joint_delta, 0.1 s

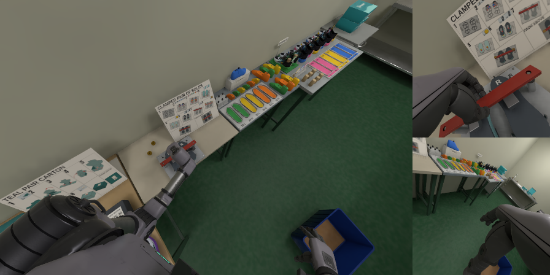R joints -51 58 134 2 -45 57, 296 -373 251, 0 0 -100, 100 0 0, 96, tips 15 -12 123, 26 105 124, 5 106 125, -16 106 122, -40 102 103. L joints -8 -2 89 -39 -71 80, 380 349 101, 1 -1 -100, -33 -94 0, 21, tips 14 -28 124, 22 -64 125, 5 -64 125, -12 -43 55, -28 -40 51. Torso joints 657. Base. Head 32 64. Camera 213 33 949, 37 23 -90, 53 -85 0

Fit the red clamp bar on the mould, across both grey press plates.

R501499500501499498500t500500500 L496502497501514504486t502477492i499513496m500508497r500500500l500500500 B500500500
